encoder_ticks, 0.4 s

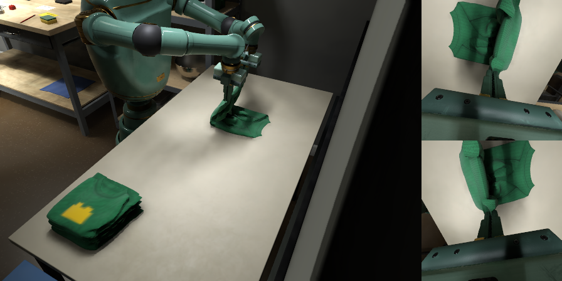R joints 107 19 -109 82 -98 87 -57, 519 -72 160, -8 9 -99, 100 1 -8, 3. L joints 73 16 -57 83 121 -139 20, 518 75 162, -7 -9 -99, -100 0 7, 2. Torso joints 319. Base. Camera 920 -1003 763, -35 69 -63, 89 46 1
3263,2270,804,2986,938,3033,1396,3,2873,2227,1405,2993,3424,465,2277,2,319,0,0,2048

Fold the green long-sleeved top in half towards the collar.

3211,2192,791,2780,955,3041,1269,0,2859,2144,1472,2799,3263,513,2092,2,319,0,0,2048
